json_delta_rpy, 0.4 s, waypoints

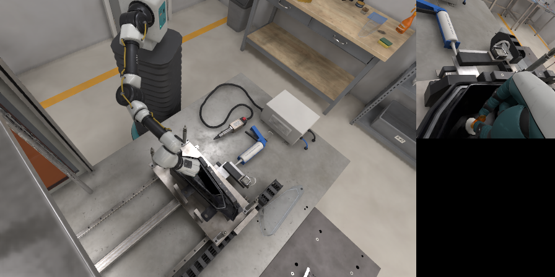R 444 -626 172, 5 10 -99, 97 23 8, 0, tips 16 36 123, 16 57 125, 6 45 63, -10 42 56, -22 42 51. Base. Camera 519 -1032 1182, -4 51 -86, 96 27 11

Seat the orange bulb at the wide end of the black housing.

{"arm": {"position": {"x": -0.5, "y": 0.3, "z": -1.3}, "rotation": {"roll": -0.9, "pitch": -1.4, "yaw": 0.0}, "thumb": {"thumb_x": 0.7, "thumb_y": 9.2, "thumb_z": -3.0}, "index": {"index_x": 1.3, "index_y": -9.3, "index_z": -3.2}, "middle": {"middle_x": -0.1, "middle_y": 0.0, "middle_z": -0.1}, "ring": {"ring_x": 0.0, "ring_y": -0.6, "ring_z": 0.3}, "little": {"little_x": 0.4, "little_y": -0.2, "little_z": 0.3}}, "base": {"forward": 0.0, "left": 0.1, "turn_left": 0.0}}
